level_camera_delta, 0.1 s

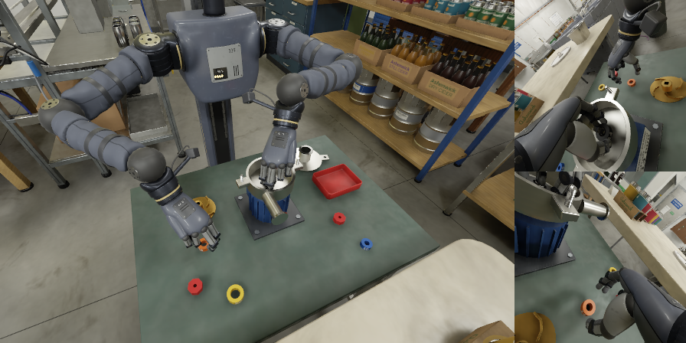R -134 537 303, 0 100 0, 79 0 -62, 56, tips 15 11 124, 24 82 125, 7 82 125, -10 41 66, -21 39 59. L 38 451 421, 0 100 0, 29 0 96, 24, tips 15 -25 124, 24 -64 125, 6 -64 125, -10 -40 64, -21 -39 58. Camera 591, 1 71 70, 100 -1 0

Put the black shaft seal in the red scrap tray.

R501500498499500500499t500500500i500500500m500500500r500500500l500500500 L500493501500500500485t502476493i498512496m499512495r500500497l501500498
